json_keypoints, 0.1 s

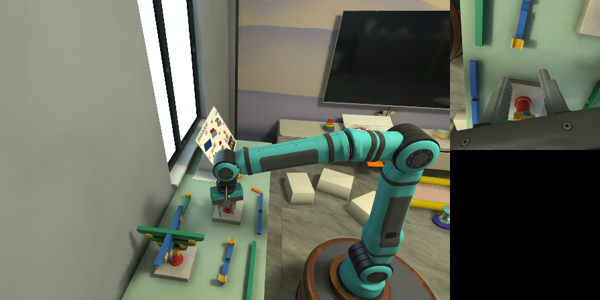R 656 162 934, 0 0 -100, 87 50 0, 36. Camera 467 758 1639, 25 -79 -56, -95 -30 -2
{"arm": {"points": [656.6, 162.4, 1054.1, 632.2, 148.3, 934.2, 680.6, 176.2, 934.0]}}

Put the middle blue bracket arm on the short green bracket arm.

{"arm": {"points": [646.0, 190.8, 1044.7, 619.2, 181.6, 924.8, 672.1, 199.4, 924.6]}}
